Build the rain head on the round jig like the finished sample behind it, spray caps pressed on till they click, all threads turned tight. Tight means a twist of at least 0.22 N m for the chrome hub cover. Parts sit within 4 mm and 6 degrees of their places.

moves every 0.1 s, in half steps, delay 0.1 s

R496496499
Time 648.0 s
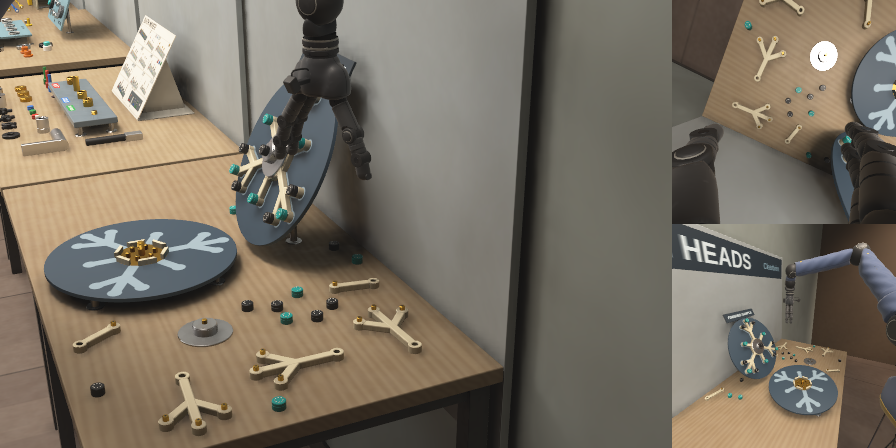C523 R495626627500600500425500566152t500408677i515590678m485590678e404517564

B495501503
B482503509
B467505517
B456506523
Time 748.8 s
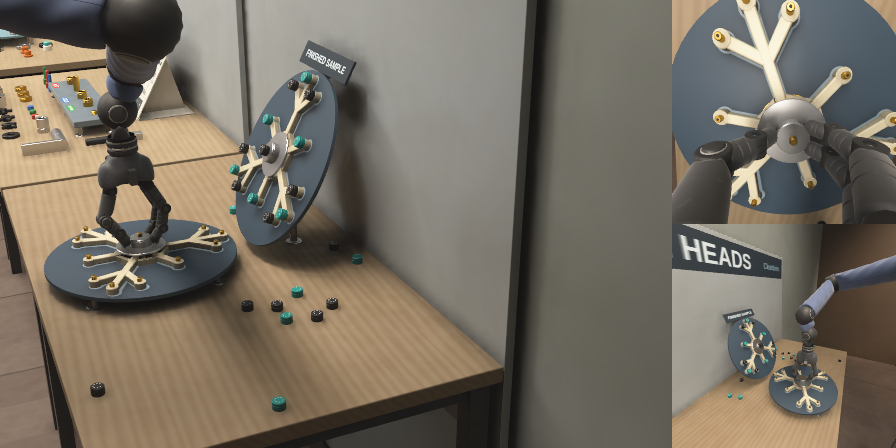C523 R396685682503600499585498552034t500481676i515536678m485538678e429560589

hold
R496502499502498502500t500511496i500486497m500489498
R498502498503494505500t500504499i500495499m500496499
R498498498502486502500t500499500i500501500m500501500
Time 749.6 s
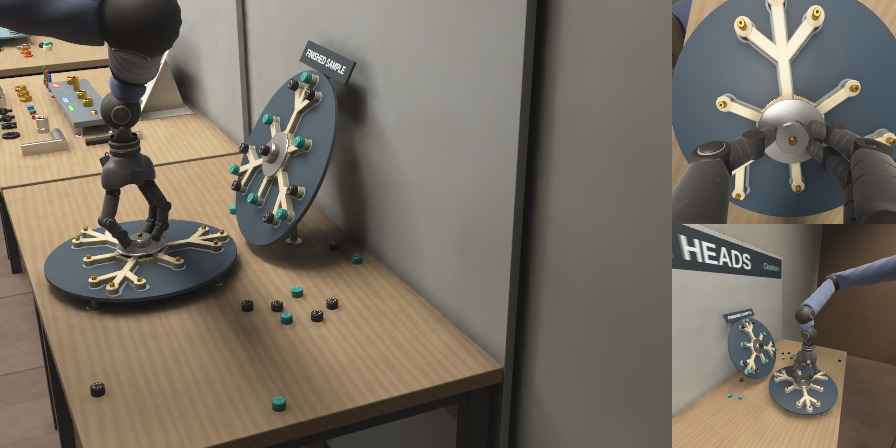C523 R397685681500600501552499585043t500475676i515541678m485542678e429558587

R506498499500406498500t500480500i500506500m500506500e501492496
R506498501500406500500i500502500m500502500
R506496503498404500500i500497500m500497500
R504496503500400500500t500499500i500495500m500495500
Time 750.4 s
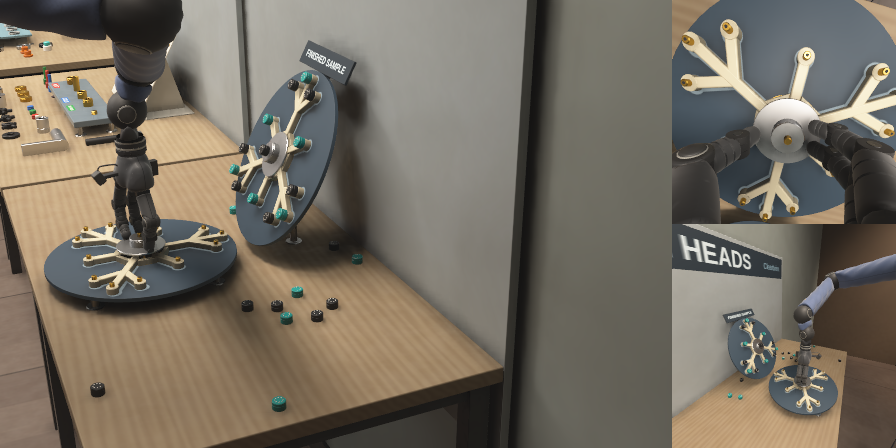C523 R399685682500600501429500570061t500458676i515541678m485541678e430556588

R497498506500402500500t500505500i500495500m500495500
R497498504500402500500
R496498499500402500500t500505500i500495500m500495500e501492504
R496496499500402498500t500504500i500496500m500495500
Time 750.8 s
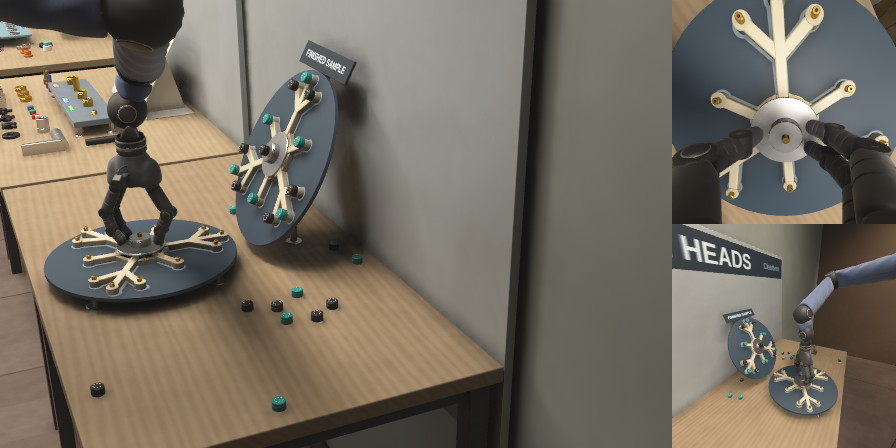C523 R399685683500600501400500506052t500462676i515536678m485537678e430554589

R498496502500400498500t500506499i500496499
R496498501498402500500t500513497i500490498m500491498
R496498501498402500500t500500501i500500501m500499500e502492509
R496498501500400500500t500496501i500502501
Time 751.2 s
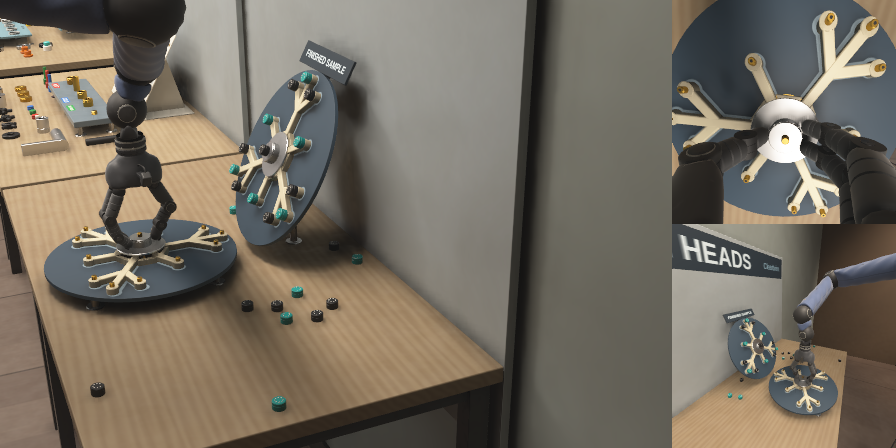C523 R399685683501600500421500438038t500470675i515530677m485530677e431553591

R496496501500400500500t500494501
R496496501500404500500
R496498501500402500500t500499500e502492500
R496498499500400500500
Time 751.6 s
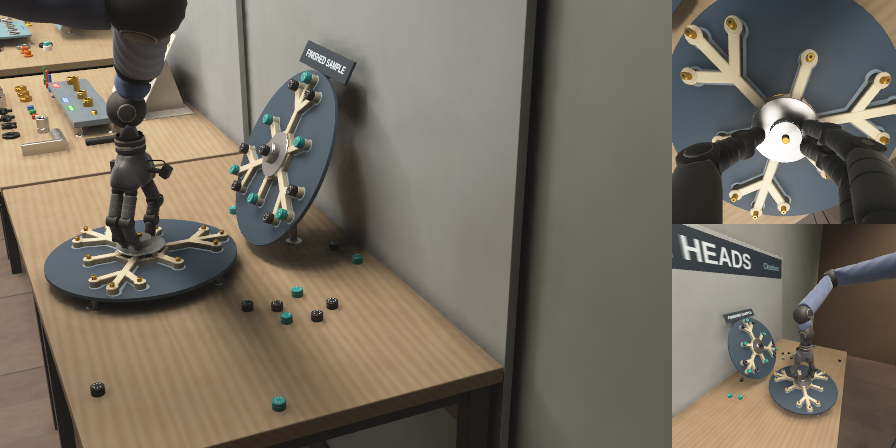C523 R399685684500600500482500402046t500464676i515533678m485533678e431552592

R496496499500402500500t500501500
R496496499500402500500e501494496
R496496499500400500500
R494498497500400500500t500505500i500495500m500496500e502488502
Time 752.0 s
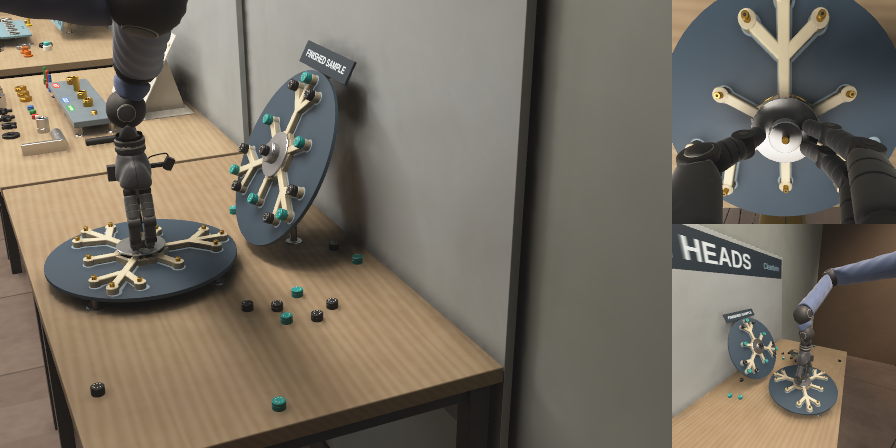C523 R399685684500600500552500415046t500465676i515533678m485533678e431551593

R494498497500400500500
R496498499500404500500m500496500
R496502497500404500500t500505500i500495500m500496500
R496504497500414500500t500501500i500499500m500501500
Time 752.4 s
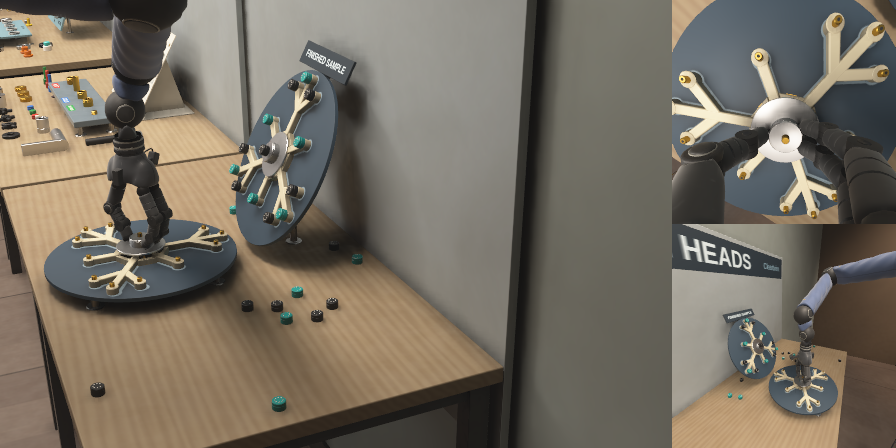C523 R398685683501600501598500479037t500469677i515529678m485529678e431549593

R496504499500482500500t500507498i500494499m500495499e500500498
R498504500500556500500t500514495i500489497m500490497
R498504500500592500500t500519494i500484496m500485496
R498504500500600500500t500518494i500486496e499508496
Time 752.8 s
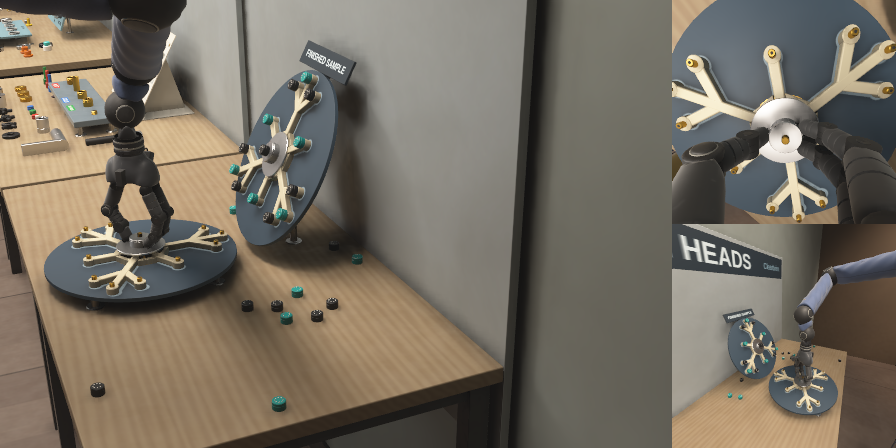C523 R398685683501600501588500453034t500471676i515528677m485528677e431550593

R498502500500602500500t500518494i500486496m500486496
R498502500500602500500i500486496
R498502500500604500500
R498502500500602500500e499506494
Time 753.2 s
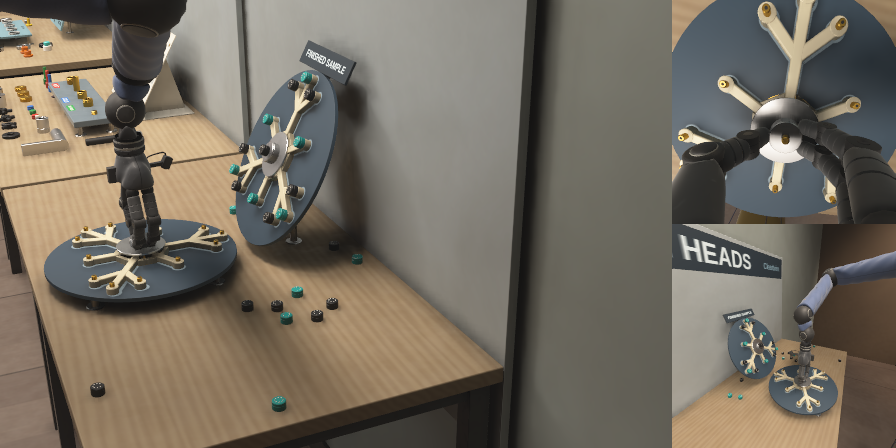C523 R398685684501600500525500403034t500471676i515527677m485528677e431551592

R498502500500602500500
R498502500500602500500
R498502498500602500500
R498502498500602500500e498508491
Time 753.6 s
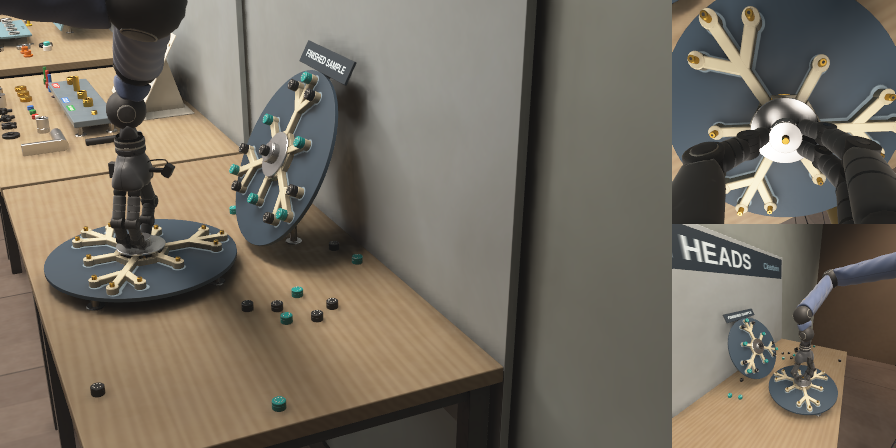C523 R399685683501600500463501407033t500471676i515527677m485527677e431553592

R498502498500602500500
R498502498500602500500
R498502498500604500500e497510493
R498502498500602500500
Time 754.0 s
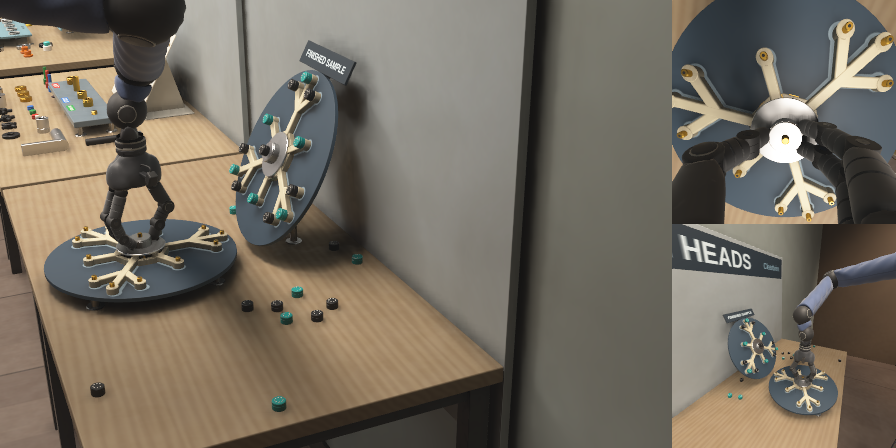C523 R399685683500600500407500464033t500471676i515527677m485527677e430554591

R498502498500600500500
R496502497500602500500e498508491
R496502497500602500500
R496502497500600500500e499502494
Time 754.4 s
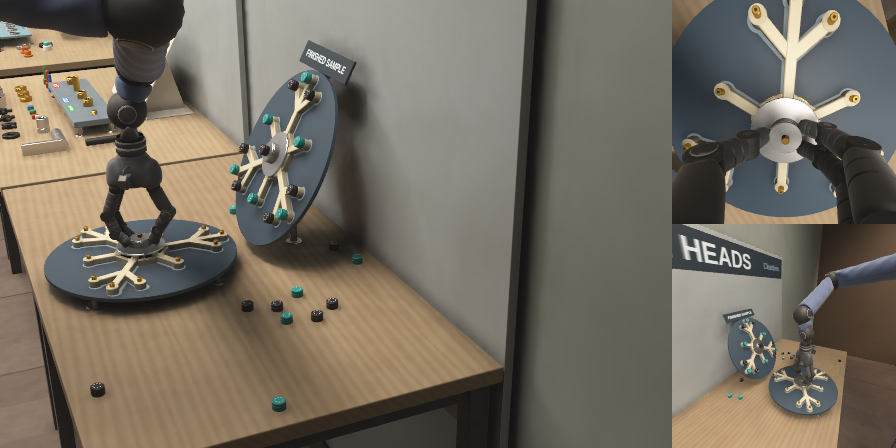C523 R399685683500600500406500535033t500471676i515527677m485527677e430555589

R496502497500602500500
R496502497500604500500
R496502497500602500500
R494502497500602500500e497506493
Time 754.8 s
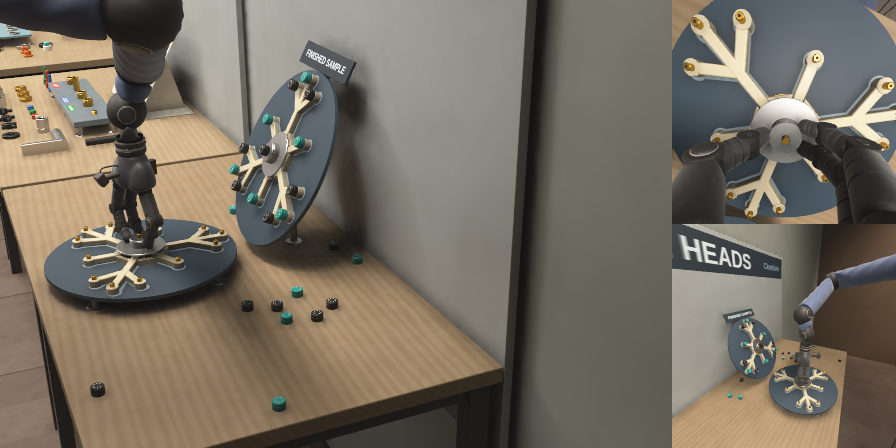C523 R399685683500600500454500589033t500471676i515527677m485527677e430557588

R494502497500602498500
R494502499500602500500
R494502499500604500500
R494502499500602500500e499506496
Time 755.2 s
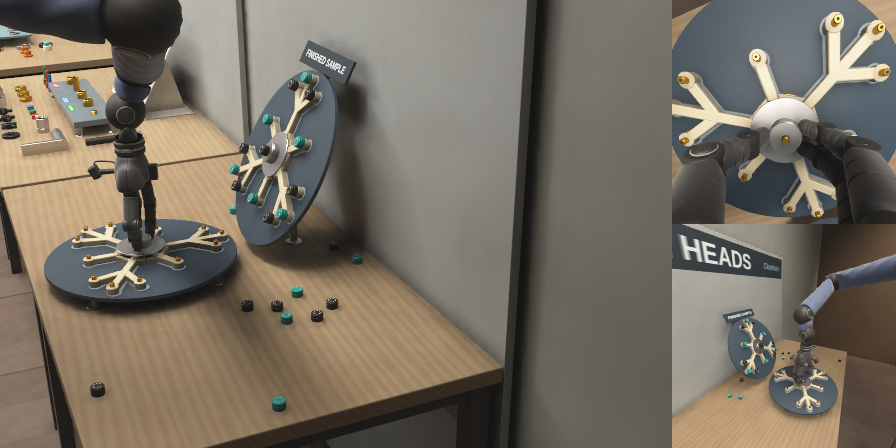C523 R399685683501600500525499597033t500471676i515527677m485528677e429558588

R494502499500600500500
R496502499500602500500
R496502499500594500500
R496502499500564500500e498504498
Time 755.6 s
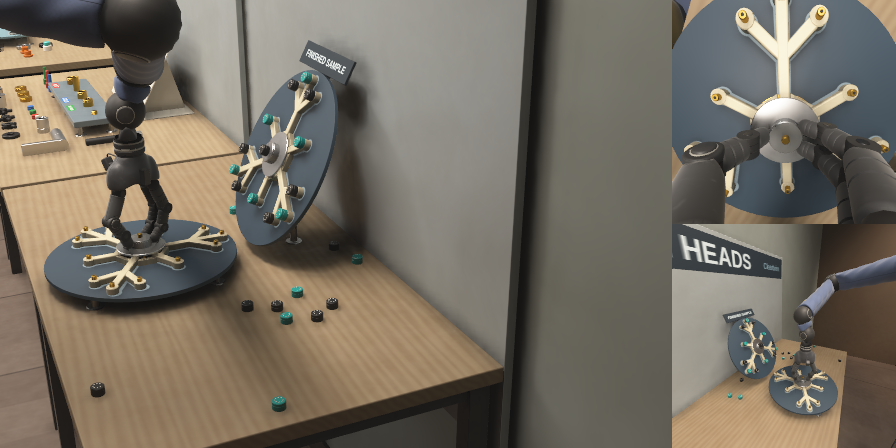C523 R398685683500600501576499565033t500471676i515527677m485528677e429560587

R496502499500534500500
R496502499500514500500
hold
hold
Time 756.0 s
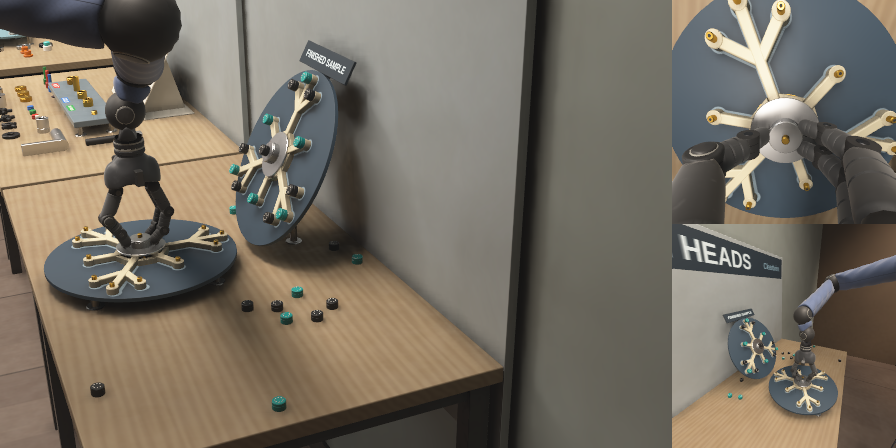C523 R398685683500600501585499553033t500471676i515527677m485528677e429559587

R496500499t500512497i500491498m500491498
R496498499500496500500t500503500i500498500m500498500
R496494499500486500500t500499500i500501500m500501500
R496494499500474498500t500498500i500502500m500502500
R496494499500446498500t500497499i500503499m500503499
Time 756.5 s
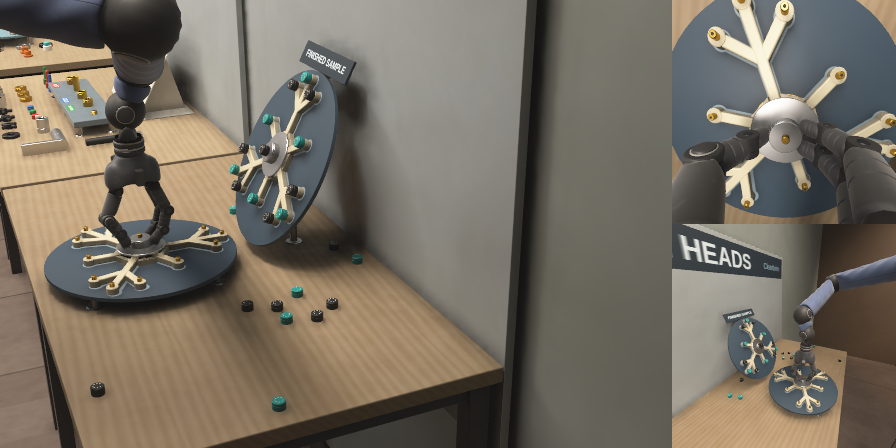C523 R398685683500600501581499559037t500470676i515529678m485529678e429559587

R498494498500418500500m500502500e500492500
R498496498498406500500
R500496500500402500500m500501500
R498498500500402500500t500499501i500501501m500501500e500494498
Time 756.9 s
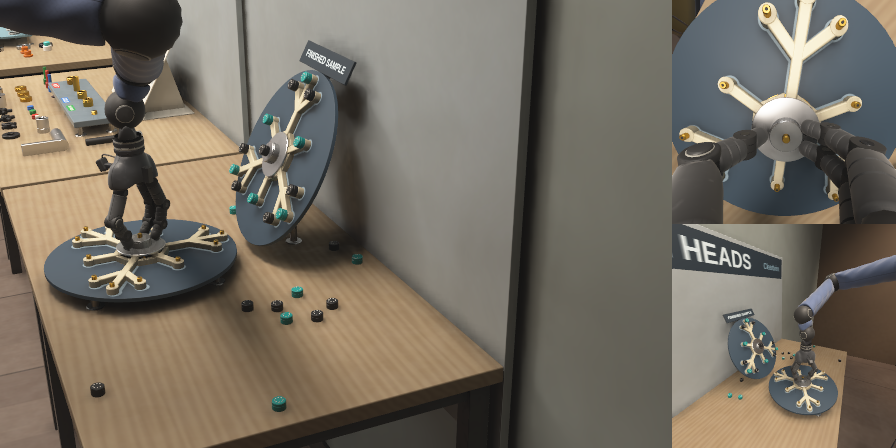C523 R398685683501600500535499594041t500467675i515532677m485532678e429558588

R500498498500400500500t500498501i500501501
R498498500500400500500i500501501m500501501
R500496502500400500500i500501500e502490500
R500496502500402498500m500501500
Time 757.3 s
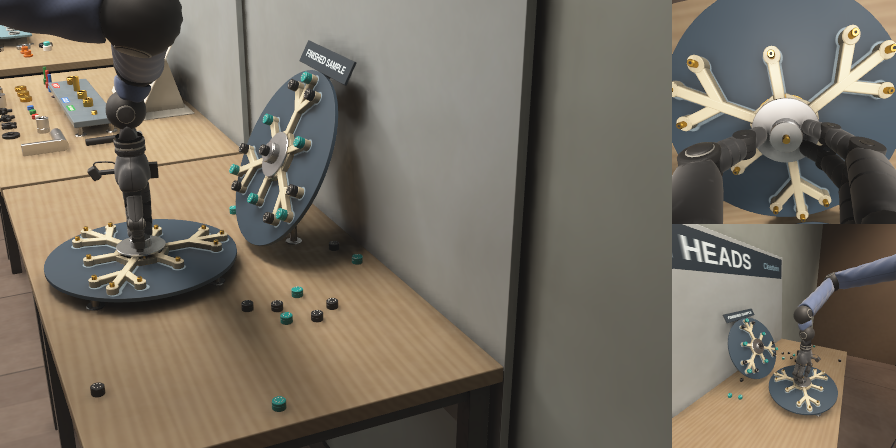C523 R399685682500600501463499593044t500466676i515533678m485533678e430556588

R500496502500402498500
R498498502500402500500
R498496502498402500500e503492505
R498496502500400498500
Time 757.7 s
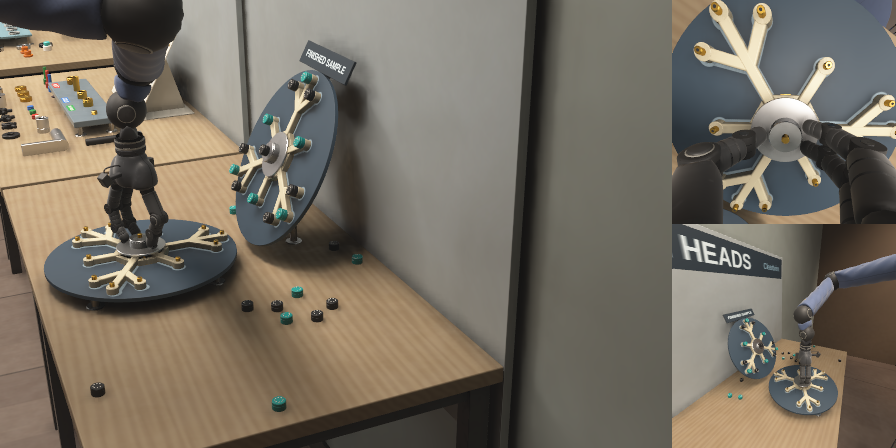C523 R399685683500600500407500537045t500466676i515533678m485533678e430555589

R498496502500402500500
R496498499500404500500
R498498502500402500500e501492504
R496498501500400498500
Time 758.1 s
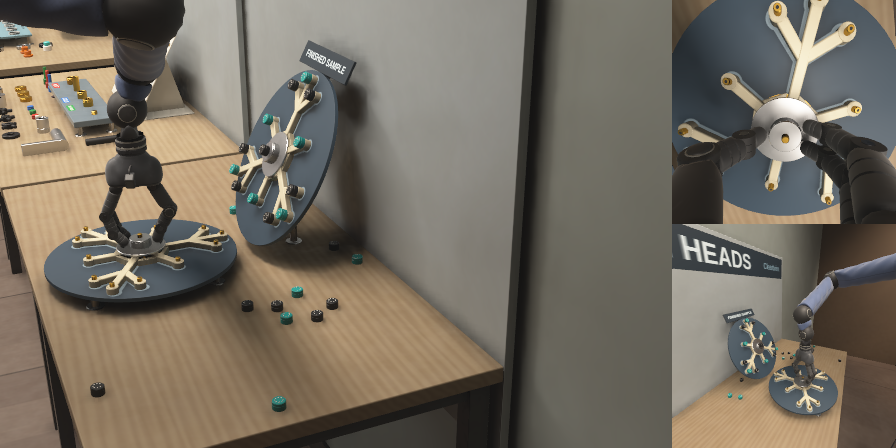C523 R399685683500600501406500466045t500466676i515533678m485533678e430554590

R496496501500400498500
R496498499500402500500
R496496501500402500500e501492506
R496496501500402500500
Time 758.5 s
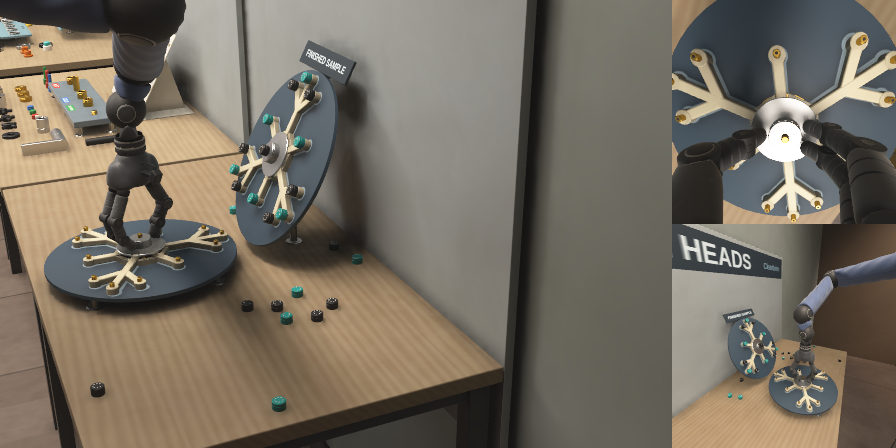C523 R399685683500600501444501417045t500466676i515533678m485533678e431553591

R496496501500402500500
R494498497498402500500
R494498497500400498500e500494502
R496498499500402500500
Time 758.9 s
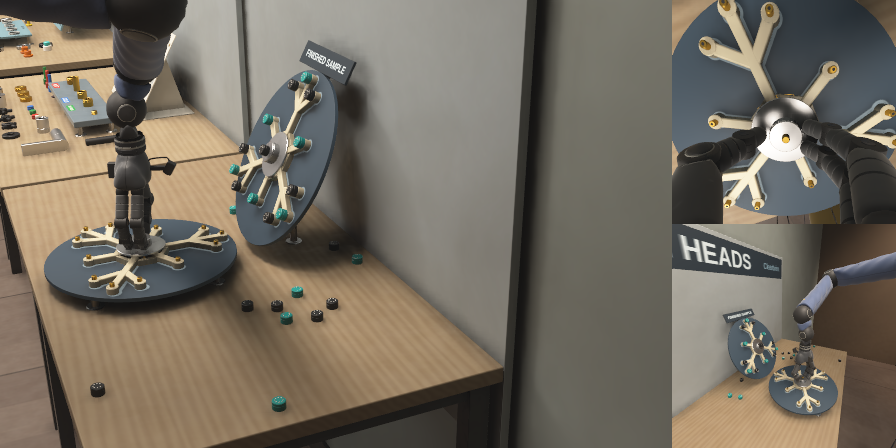C523 R398685683501600500522500402045t500466676i515533678m485533678e431552592

R496496499500402500500
R496496499500402500500t500504500i500496500m500496500e500494500
R496496497500402500500
R496498497500402500500t500505500i500496500m500496500e502488500
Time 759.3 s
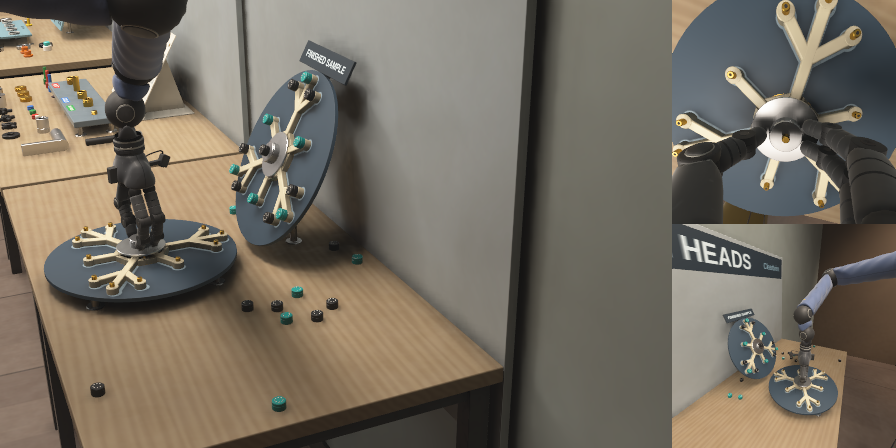C523 R398685683501600500576500435042t500467676i515532678m485532678e431550593

R496502497500402500500t500504500i500496500m500496500
R496502499500426500500t500499500i500501500m500496500
R496502499500496500500t500504499i500497500m500497500
R498500500500566500500t500511497i500491498m500492498
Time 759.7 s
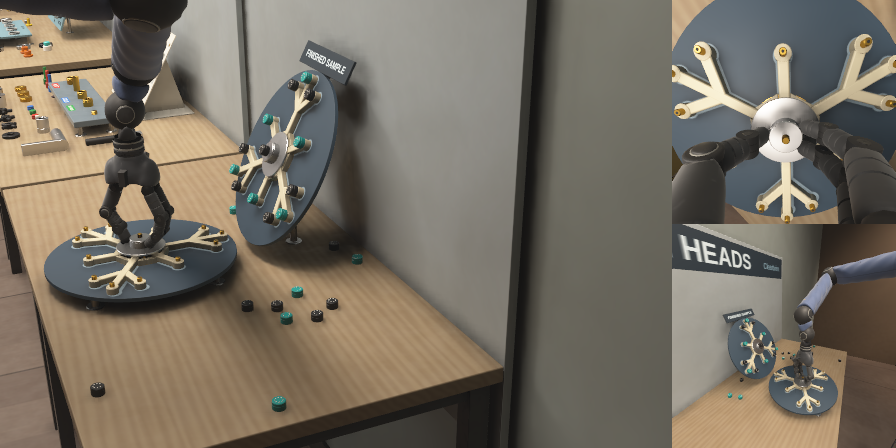C523 R398685683500600501599500487037t500469676i515530678m485529678e431549593

R498500500500596500500t500519494i500486496m500487496
R498500502500602500500t500519494i500486496m500486496e499506496
R498500500500602500500t500520493i500486496m500485496
R500500500500602500500
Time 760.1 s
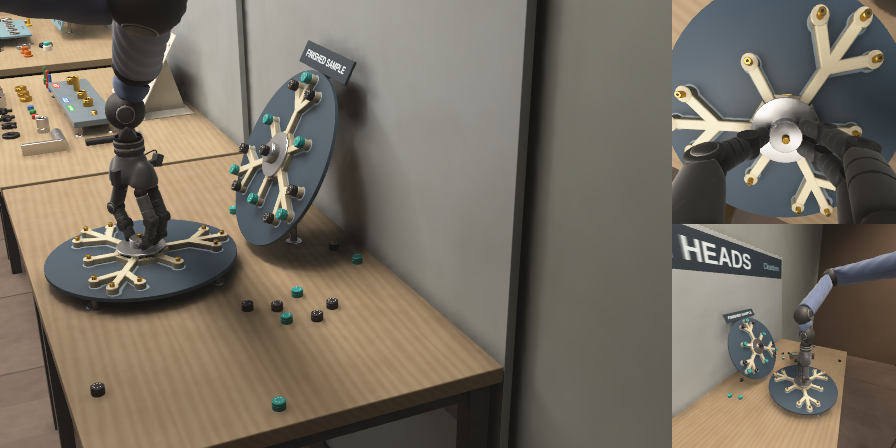C523 R398685683500600500570500428033t500472676i515528678m485528678e431551593

R500500500500602500500
R500500500500600498500e499506496
R500500498500600498500
R498500498500600500500
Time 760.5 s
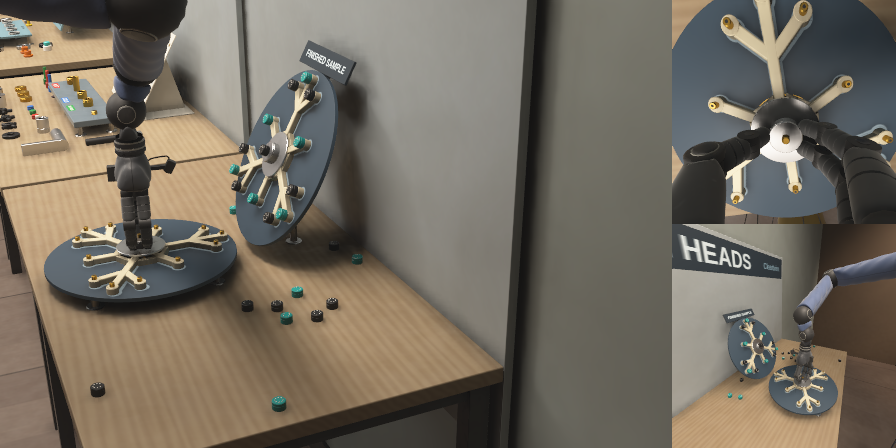C523 R399685684501600501504500400033t500472676i515528678m485528678e431552592

R498500498500600500500
R498500498500600500500e499502494
R498500498500602500500
R498500498500600500500
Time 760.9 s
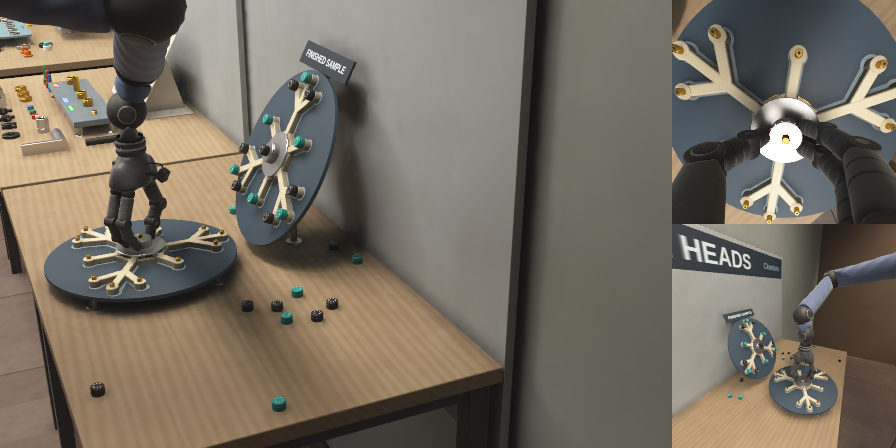C523 R399685684500600501429501429033t500472676i515528678m485527678e430553591

R499500496500600500500
R497500495500602500500
R497500495500600500500e497506495
R496500497500600500500
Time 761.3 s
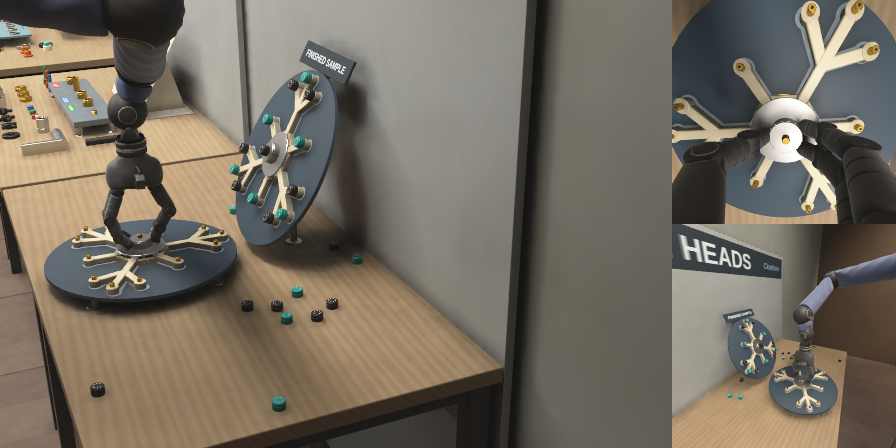C523 R399685683500600501401500486033t500472676i515528678m485527678e430555589

R496500497500600500500
R494500497500600500500e498504498
R494500497500600500500
R494500497500600500500
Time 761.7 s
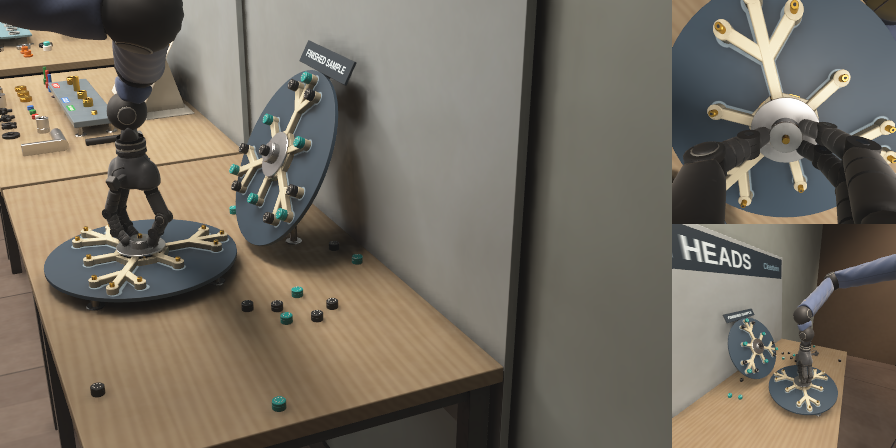C523 R399686683501600501417500556033t500472676i515528678m485527678e430556589

R494500497500600500500
R494500497500600500500
R494500499500600500500e499506496
R494500499500600500500
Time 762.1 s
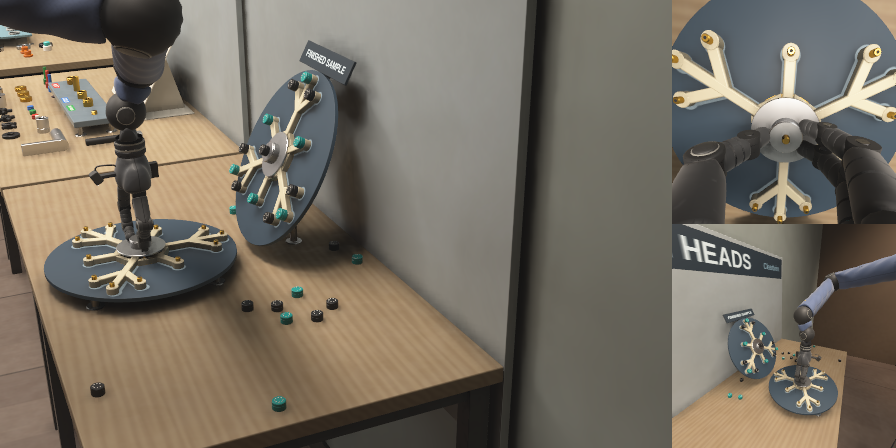C523 R399686682501600501475499597033t500472676i515528678m485528678e429558588

R494500499500600500500
R494500501500600500500e499506496
R494500501500602500500
R494500501500600500500
